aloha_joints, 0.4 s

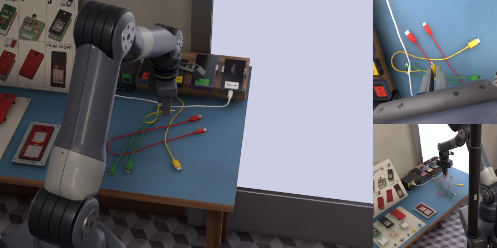R joints -22 42 81 0 58 61, 511 184 86, -1 0 -100, -63 -78 1, 8. Torso joints 517. Base. Camera -308 -680 1193, 52 50 -70, 70 -71 1
[-0.386, 0.725, 1.407, 0.000, 1.015, 1.067, 0.07, 0.517, 0.000, 0.000, 0.000]

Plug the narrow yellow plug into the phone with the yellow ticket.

[-0.414, 0.851, 1.178, 0.000, 1.111, 0.273, 0.00, 0.517, 0.000, 0.000, 0.000]
